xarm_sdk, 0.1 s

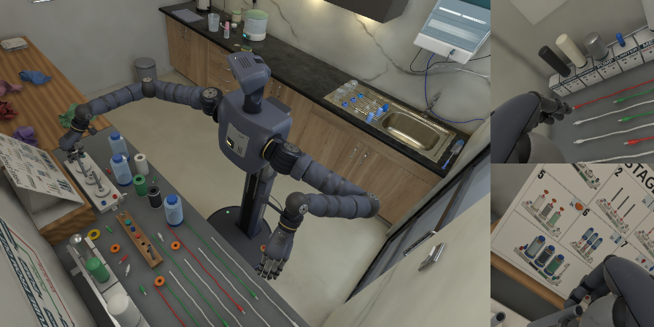R 635 -495 1101, 0 0 -100, 100 2 0, 3, tips 15 33 124, 16 56 125, 6 46 62, -10 42 56, -22 42 51. L 360 429 1211, 0 0 -100, -94 -34 0, 96, tips 15 12 123, 21 -106 124, 4 -106 125, -13 -107 122, -28 -104 102. Base. Camera 743 583 2079, -52 -43 -74, -72 69 11
right.set_servo_cartesian([635.4, -495.0, 1101.5, 180.0, 0.1, 91.2])
right.set_gripper_position(26)
right.move_thumb(14.7, 32.9, 124.3)
right.move_index(16.0, 56.1, 125.3)
right.move_middle(6.3, 45.5, 62.3)
right.move_ring(-10.4, 41.9, 56.2)
right.move_little(-22.0, 41.8, 51.0)
left.set_servo_cartesian([360.3, 429.2, 1210.9, 180.0, -0.1, -70.1])
left.set_gripper_position(850)
left.move_thumb(15.1, 12.0, 123.1)
left.move_index(21.1, -105.7, 124.2)
left.move_middle(4.0, -106.2, 125.3)
left.move_ring(-12.5, -106.9, 121.6)
left.move_little(-28.1, -104.4, 102.2)
base.move(0.0, 0.0, 0.0)

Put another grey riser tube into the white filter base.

right.set_servo_cartesian([622.9, -524.9, 1081.2, 180.0, 0.2, 91.3])
right.set_gripper_position(0)
right.move_thumb(16.1, 44.6, 121.0)
right.move_index(17.7, 45.2, 121.7)
right.move_middle(6.2, 45.5, 62.1)
right.move_ring(-10.2, 41.9, 56.4)
right.move_little(-21.5, 41.3, 51.3)
left.set_servo_cartesian([360.3, 429.4, 1210.9, 180.0, -0.1, -70.1])
base.move(0.1, 0.0, 0.0)
